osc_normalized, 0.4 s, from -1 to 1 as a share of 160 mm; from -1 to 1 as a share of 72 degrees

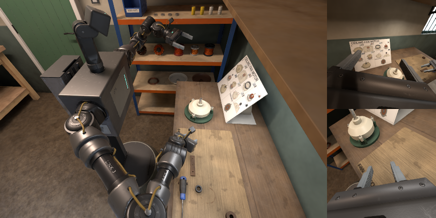R 492 -109 904, 39 64 -66, 86 -52 0, 50. L 454 394 1206, 89 -40 -22, -43 -89 -13, 110. Base. Camera 421 -573 1628, -10 68 -73, 99 10 -4

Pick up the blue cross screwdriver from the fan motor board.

[-0.086, -0.646, -0.051, 0.007, -0.006, 0.175, 0.09, 0.000, -0.002, 0.001, 0.000, 0.000, 0.000, -1.00, 0.000, 0.000, 0.000]
